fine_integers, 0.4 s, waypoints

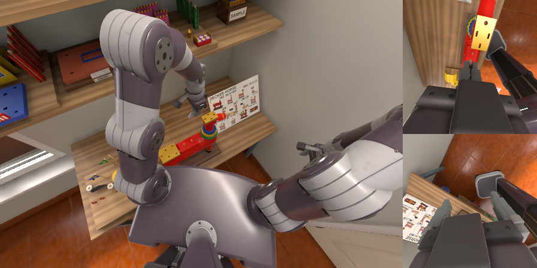R 258 -393 399, 0 -1 -100, -100 3 0, 94. L 405 102 464, 1 1 -100, -77 -64 -1, 6. Base. Camera 4 9 1043, 45 8 -89, 17 -99 0
25750,-39339,39893,21805,-22576,126,9400,40532,10223,46357,-28383,13212,-35,644,0,0,0

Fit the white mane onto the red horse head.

25765,-39370,39875,21809,-22581,117,9400,41644,6312,45191,-28494,13275,-84,1,-15,-9,-2
